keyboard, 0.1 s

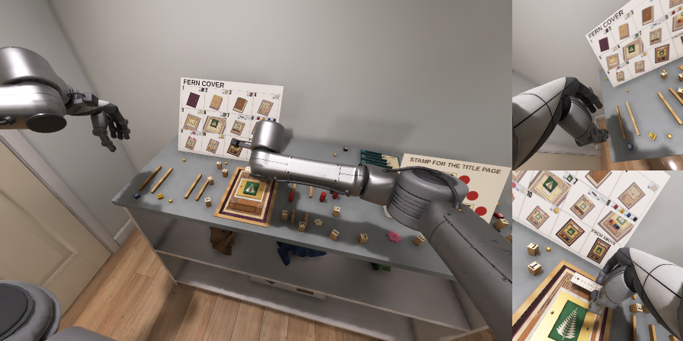R 15 483 545, -13 99 0, 25 3 97, 6, tips 17 35 122, 18 66 124, 7 48 71, -11 45 64. L -392 323 491, 0 100 0, 2 0 -100, 43, tips 14 -21 134, 25 -80 135, 6 -81 135, -12 -81 131. Base. Head 14 41. Camera 535, 0 66 75, 100 0 0

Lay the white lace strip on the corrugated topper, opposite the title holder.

R> a3 f5 w2 x6
